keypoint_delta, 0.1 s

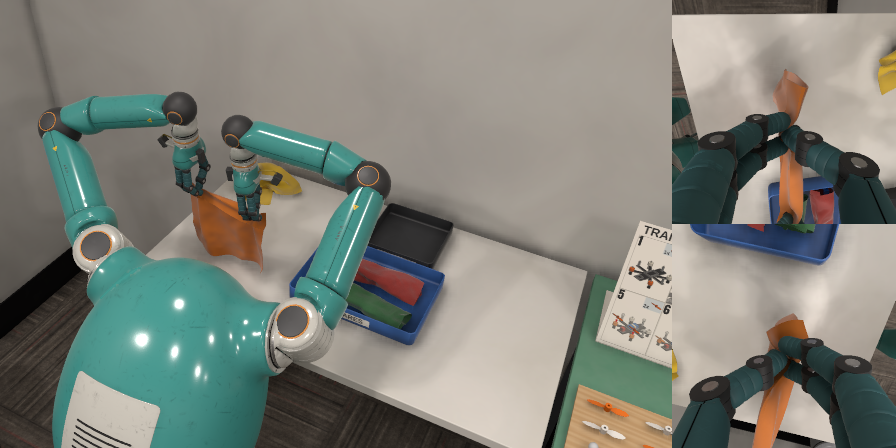R -147 961 1192, 10 99 6, -19 8 -98, 0, tips 0 -6 145, 12 4 146, -12 4 147. L -290 934 1250, 4 99 14, 51 -14 85, 0, tips 0 7 145, 12 -3 147, -12 -3 146. Base. Camera 1163, 3 64 77, 100 -5 0

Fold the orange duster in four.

R501502503501500499501500499t500526484i500481489m500477487 L501502503501500499501500499t500475484i500520489m500519489 B500500500
